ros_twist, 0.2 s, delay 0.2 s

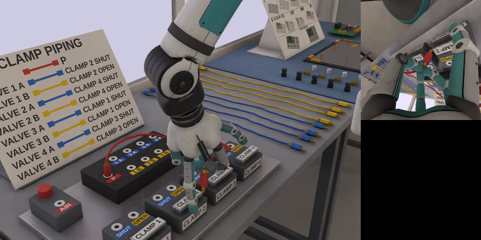R 398 283 109, 0 -41 -91, 100 0 0, 0, tips 0 -6 133, 89 -29 145, 5 7 133, -6 7 134, -88 -29 145. Base. Camera -2 843 558, 57 -69 -45, -77 -64 -1

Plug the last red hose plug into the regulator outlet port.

twist: {linear: {x: 0.073, y: 0.063, z: 0.132}, angular: {x: -0.08, y: 0.00, z: 0.33}}
gripper: {position: 0.000}
thumb: {thumb_x: 0.000, thumb_y: 0.000, thumb_z: 0.000}
index: {index_x: 0.000, index_y: 0.000, index_z: 0.000}
middle: {middle_x: 0.000, middle_y: 0.000, middle_z: 0.000}
ring: {ring_x: 0.000, ring_y: -0.005, ring_z: 0.000}
little: {little_x: 0.000, little_y: 0.000, little_z: 0.000}
cmd_vel: {linear: {x: 0.000, y: 0.000}, angular: {z: 0.00}}
